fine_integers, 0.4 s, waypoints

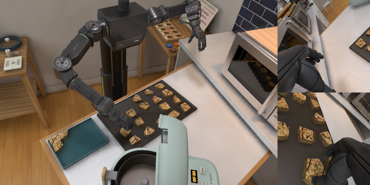R 561 -272 51, 0 0 -100, 61 80 0, 27, tips 12 12 105, 12 67 105, 5 36 62, -8 34 55, -18 33 50. L 401 299 297, 0 -1 -100, -100 0 0, 81, tips 13 10 103, 18 -89 104, 3 -90 105, -11 -90 102, -24 -88 86. Base. Camera 1141 -608 991, -58 40 -71, 53 85 5
56123,-27214,5081,10037,29754,-20,2675,1240,1219,10468,1225,6663,10549,523,3645,6241,-792,3401,5500,-1765,3282,4963,40075,29913,29664,22194,-22165,102,8060,1267,1033,10331,1773,-8901,10426,333,-8951,10525,-1054,-9010,10210,-2365,-8787,8574,0,0,0

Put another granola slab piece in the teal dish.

56109,-27152,2501,10167,29720,-28,4323,1242,189,10466,1225,7763,10549,524,3650,6193,-794,3399,5506,-1746,3292,4964,40070,29930,29661,22193,-22164,104,8060,1263,1032,10331,1773,-8901,10426,333,-8951,10525,-1054,-9010,10210,-2366,-8787,8574,5,-9,-3
